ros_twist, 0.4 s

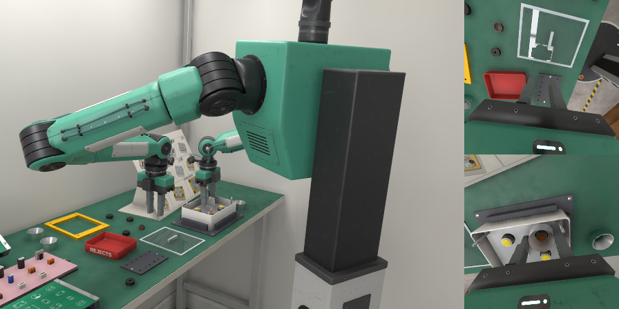R 601 -32 68, -6 -3 -100, 50 -87 -1, 49. L 425 249 130, 0 0 -100, -87 -49 0, 29. Base. Camera -737 696 635, 83 -51 -24, -51 -86 6

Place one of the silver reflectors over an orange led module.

right_twist: {linear: {x: 0.001, y: -0.001, z: -0.011}, angular: {x: -0.01, y: 0.00, z: 0.00}}
right_gripper: {position: 0.039}
left_twist: {linear: {x: 0.000, y: 0.000, z: 0.000}, angular: {x: 0.00, y: 0.00, z: 0.00}}
left_gripper: {position: 0.029}
cmd_vel: {linear: {x: 0.000, y: 0.000}, angular: {z: 0.000}}
